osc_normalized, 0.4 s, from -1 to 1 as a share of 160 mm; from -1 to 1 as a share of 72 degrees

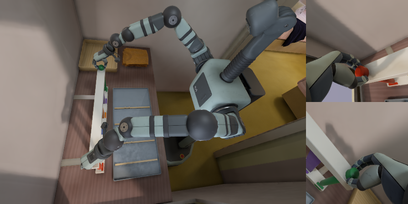R 661 -245 1055, 0 0 -100, 100 7 0, 23, tips 13 21 104, 20 57 105, 5 57 105, -8 36 47. L 661 282 1057, -1 0 -100, -90 -44 1, 24, tips 14 -20 104, 20 -56 105, 5 -57 105, -8 -36 47. Base. Camera 546 391 1727, -22 -49 -84, -98 11 19

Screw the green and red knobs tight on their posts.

[0.003, -0.002, -0.003, -0.005, 0.003, -0.668, 0.79, 0.000, 0.000, 0.000, 0.000, 0.000, 0.000, 0.000, 0.000, 0.000, 0.000, 0.000, 0.000, 0.003, 0.006, -0.004, -0.003, 0.001, -0.665, 0.77, -0.012, 0.001, -0.001, 0.000, 0.000, 0.000, 0.000, 0.000, 0.000, 0.000, -0.006, -0.006, 0.000, 0.000, 0.000]
